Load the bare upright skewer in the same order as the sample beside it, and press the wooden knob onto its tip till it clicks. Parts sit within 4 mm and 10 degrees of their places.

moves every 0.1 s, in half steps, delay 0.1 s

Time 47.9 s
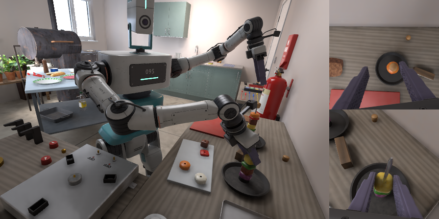C522 R583597376559579517528500404036e469555363 L618542454536593490473500404065e580515525

hold
hold
R500500500500498500508
hold
hold
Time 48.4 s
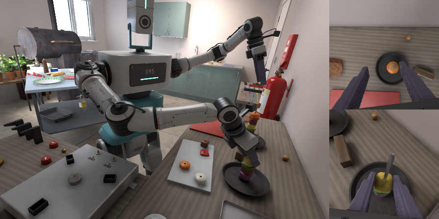C522 R584598376559579518529500404040e469556363 L618542454536593490473500404065e580515525

hold
hold
hold
R491486497
R478472496
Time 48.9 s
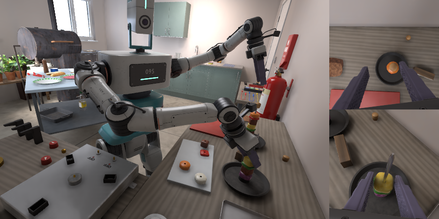C522 R583597375559579518529500404044e469555362 L618542454536593490473500404065e580515525

R463460502500498500500
R452458517500492500500
R453474543500484500500
R457498567501476503500
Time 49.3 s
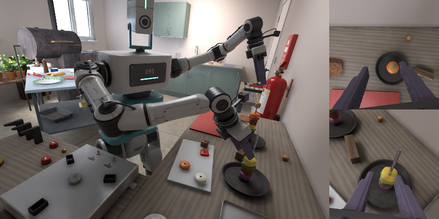C522 R574589379558579521534499406044e462554357 L618542454536593490473500404065e580515525

R461516584501472503500
R466526590500470500500
R466530594500470500500
R466528594502468501500
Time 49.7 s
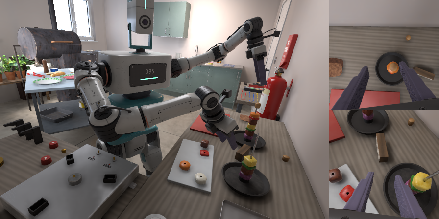C522 R565595401551579534556499417044e460559357 L618542454536593490473500404065e580515525

R466528594502468501500
R467528592500470500500e511528517
R467528586500472500500
R470524577500474500500
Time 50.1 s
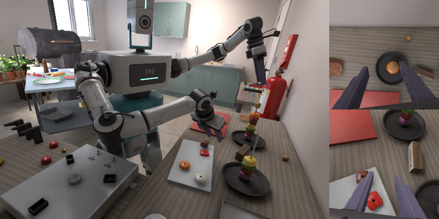C522 R558600419543579544571499430044e462564360 L618542454536593490473500404065e580515525

R480518556500480500500
R487512538502488501500
R493506519501494503500
hold
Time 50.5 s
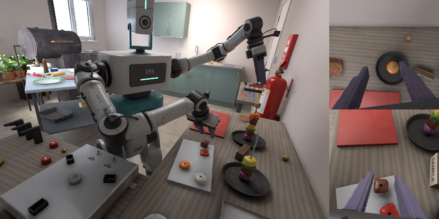C522 R555603428538579548578500438044e464566362 L618542454536593490473500404065e580515525

R501500498500500500500
hold
R500502500
R500516500
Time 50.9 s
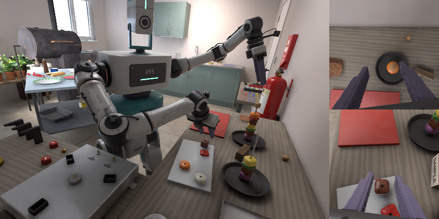C522 R555603428538579548579500438044e464566362 L618542454536593490473500404065e580515525

R500532500
R500542500
R500546500
R500542500
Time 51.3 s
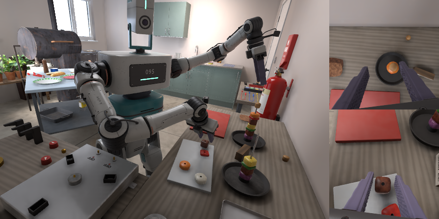C522 R555612428538579548579500438044e462570363 L618542454536593490473500404065e580515525

R500532500
R500518500
hold
hold
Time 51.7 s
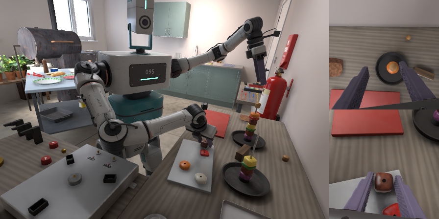C522 R555616428538579548578500438044e462572364 L618542454536593490473500404065e580515525

hold
R500500500500500500497
R500500500500500500496
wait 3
R500500500500500500497
hold
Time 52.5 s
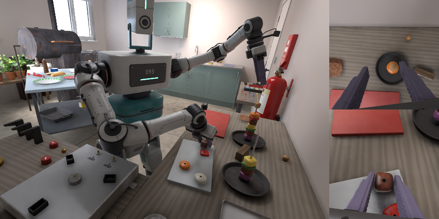C522 R555616428538579548578500438037e462572364 L618542454536593490473500404065e580515525

R500500500500500500497
hold
hold
R500500500500500500497
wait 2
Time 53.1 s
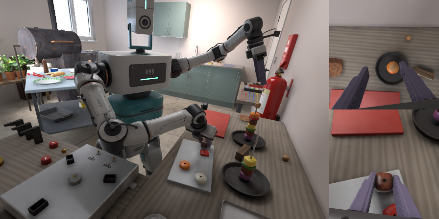C522 R555616428538579548578500438034e462572364 L618542454536593490473500404065e580515525

R500480500
R500456500
R504428495500502500500
R509410486500504500500
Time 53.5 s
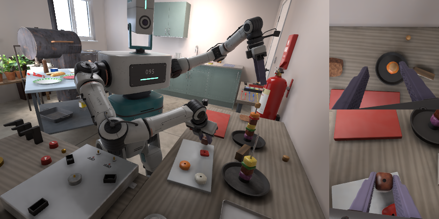C522 R555607427538579548578500437034e463568363 L618542454536593490473500404065e580515525

R518406468500508500500
R526412452500514500500
R532418439500518500500
R537422432500520500500
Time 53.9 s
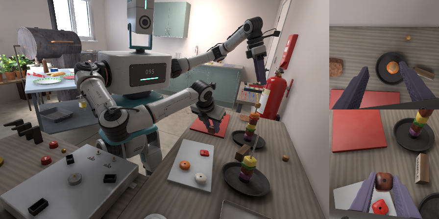C522 R560588418543579544572500430034e466557360 L618542454536593490473500404065e580515525

R539424431500520500500
R539424431500520500500
R540426429501522498500
R541430428501522498500
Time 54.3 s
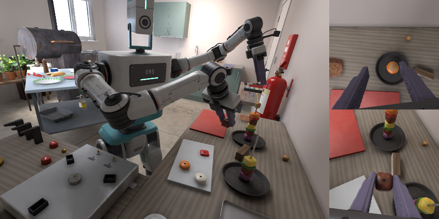C522 R569571402549579537560500420034e468546360 L618542454536593490473500404065e580515525

R543440420498526499500
R546456414498532499500
R547478417500534500500
R542496424500532500500
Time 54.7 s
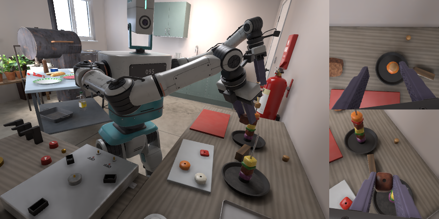C522 R579561384556579526541501409034e472537362 L618542454537593490473500404065e580515525

R531504443498524499500
R520504462499518497500
R509502482
hold
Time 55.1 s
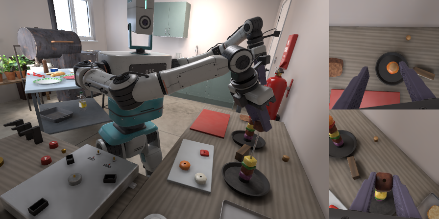C522 R583562376559579518528500404034e473535364 L618542454536593490473500404065e580515525

R500500500
hold
R500502500
R500512500
R500524500
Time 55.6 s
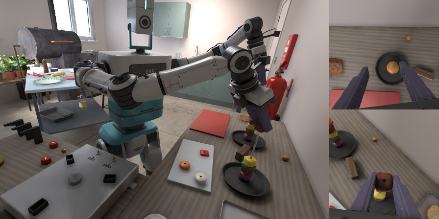C522 R583563376559579518528500404034e473536363 L618542454536593490473500404065e580515525

R500532500
R500538500
R500556500
R500576500
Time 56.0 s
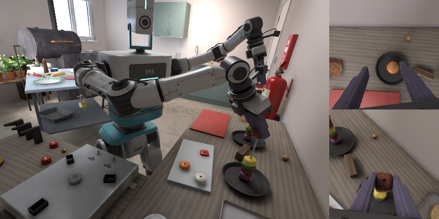C522 R583572376559579517528500404034e472541362 L618542454536593490473500404065e580515525

R500586500
R500582500
R500562500
R500540500
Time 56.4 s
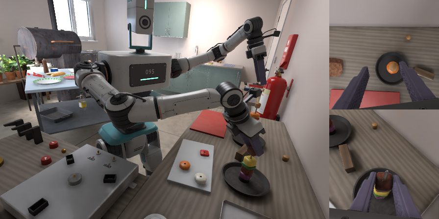C522 R584589376559579518528500404034e470550362 L618542454536593490473500404065e580515525

R500518500
R498506499
hold
hold
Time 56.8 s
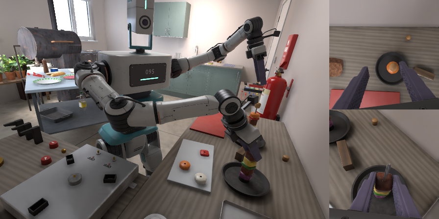C522 R583592376559579518528500404034e469552362 L618542454536593490473500404065e580515525

R500500500500500500513
hold
hold
hold
hold
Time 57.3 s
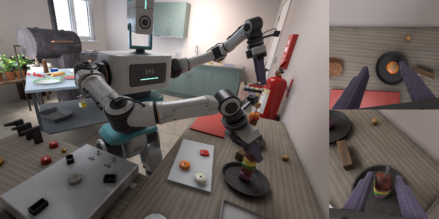C522 R583592376559579518528500404047e469552362 L618542454536593490473500404065e580515525

hold
R488484498
R476470496
R459462502500504500500e470498477
R448466513499508502500e461500473
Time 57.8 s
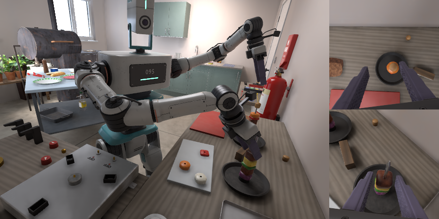C522 R578586375560578517527500404047e465551358 L618542454536593490473500404065e580515525

R445490534499512502500
R446518555500516500500
R450540569502520501500
R454546575502522501500
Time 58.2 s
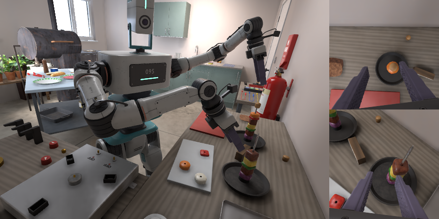C522 R567588386561579509515500401047e457554354 L618542454536593490473500404065e580515525

R456550576499522502500
R456550576499520502500
R457546572502520501500
R460542564502518501500
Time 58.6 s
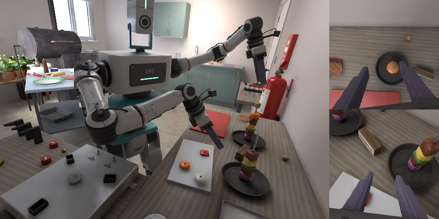C522 R557599402562579499499499400047e458561356 L618542454536593490473500404065e580515525

R470532549502514501500
R482520532500510500500
R492510516
R496504505
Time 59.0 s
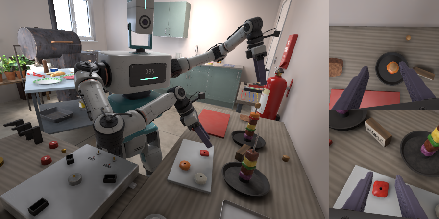C522 R552604410562578494491499400047e461565360 L618542454536593490473500404065e580515525

hold
hold
R500516500
R500532500
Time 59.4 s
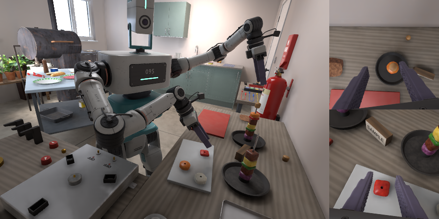C522 R552605410562579494492500400047e460566360 L618542454536593490473500404065e580515525

R500544500
R501546498
R501542498502500501500
R501532498
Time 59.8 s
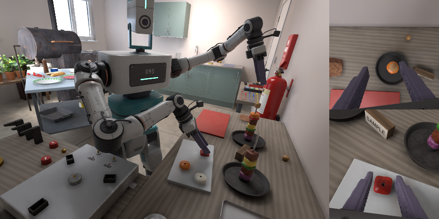C522 R552615410561579495492500400047e458571361 L618542454536593490473500404065e580515525

R499518502
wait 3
R500500500500500500497
R500500500500500500496
hold
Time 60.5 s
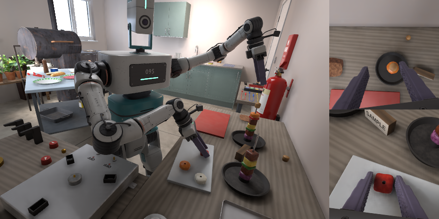C522 R552617410561579495492500400047e457572361 L618542454536593490473500404065e580515525

hold
R500500500500500500497
hold
R500500500500500500497
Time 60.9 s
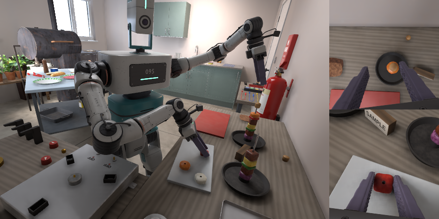C522 R552617410561579495492500400039e457572361 L618542454536593490473500404065e580515525

hold
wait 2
R500478500
R501452498
R504426495
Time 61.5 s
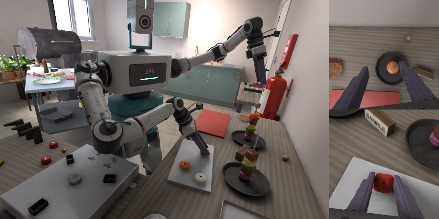C522 R552610410561579495492500400038e458570360 L618542454536593490473500404065e580515525

R510408489500498500500
R521402478500494500500
R532404465500490500500
R540408455500488500500
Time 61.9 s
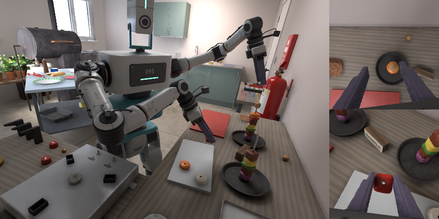C522 R556592405561579498496500400038e462559358 L618542454536593490473500404065e580515525

R545412452500488500500
R547412451500488500500
R547414451498486499500
R549422445498484499500
